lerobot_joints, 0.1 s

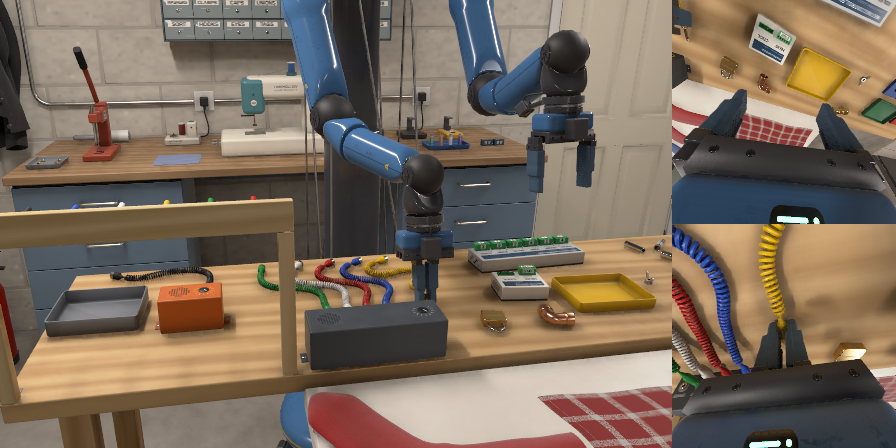R joints -12 19 66 -5 -74 22, 588 -127 21, 21 -3 -98, 15 99 0, 11. L joints -12 32 84 -2 -108 11, 628 109 226, 14 0 -99, 0 100 0, 94. Torso joints 845. Base. Camera 1420 -595 498, -89 31 -34, 33 94 0
{"right_j1.pos": -11.8, "right_j2.pos": 19.4, "right_j3.pos": 66.4, "right_j4.pos": -4.5, "right_j5.pos": -74.1, "right_j6.pos": 21.5, "right_grip.pos": 12, "left_j1.pos": -11.7, "left_j2.pos": 32.3, "left_j3.pos": 83.6, "left_j4.pos": -1.9, "left_j5.pos": -108.0, "left_j6.pos": 11.0, "left_grip.pos": 100, "t1.pos": 845.0, "forward.pos": 0.0, "left.pos": 0.0, "turn_left.pos": 0.0}

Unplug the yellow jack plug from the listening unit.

{"right_j1.pos": -13.1, "right_j2.pos": 19.9, "right_j3.pos": 65.7, "right_j4.pos": -3.8, "right_j5.pos": -75.8, "right_j6.pos": 22.6, "right_grip.pos": 28, "left_j1.pos": -11.8, "left_j2.pos": 32.0, "left_j3.pos": 84.3, "left_j4.pos": -1.9, "left_j5.pos": -108.3, "left_j6.pos": 11.0, "left_grip.pos": 100, "t1.pos": 845.0, "forward.pos": 0.4, "left.pos": 0.0, "turn_left.pos": 0.0}
